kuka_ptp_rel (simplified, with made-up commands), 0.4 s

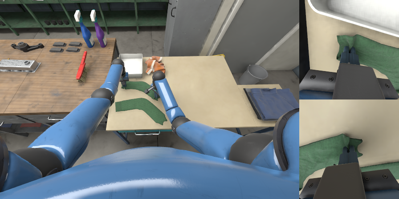R joints -15 22 76 0 -98 67, 553 -88 814, 0 0 -100, -78 -62 0, 4. L joints -5 47 33 0 -79 8, 672 164 815, 0 0 -100, 5 -100 0, 4. Torso joints 688. Base. Camera 93 -4 1596, 48 -3 -88, -6 -100 0

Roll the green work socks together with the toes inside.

R: PTP_REL {A1 -0.08, A2 -0.22, A3 1.31, A4 -0.02, A5 -1.04, A6 0.08}
R: GRIP(6.0)
L: PTP_REL {A1 0.07, A2 -1.31, A3 3.42, A4 0.00, A5 -2.05, A6 -0.07}
L: GRIP(5.7)
